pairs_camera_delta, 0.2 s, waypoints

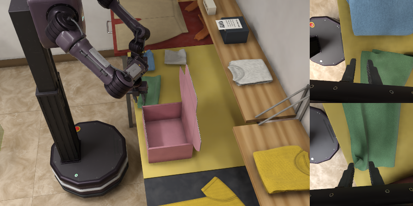R -79 -15 1816, 14 66 74, 99 -4 -15, 31. L -95 -161 1953, 1 66 75, 100 -1 0, 24. Base. Camera 1397, -1 -66 -75

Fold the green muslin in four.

R: position x=-8 y=+1 z=+1 rotation rx=+0.0 ry=+3.7 rz=-4.0 grip=-3 | L: position x=+0 y=+0 z=+1 | base forward=+0 left=+0 turn_left=+0.0
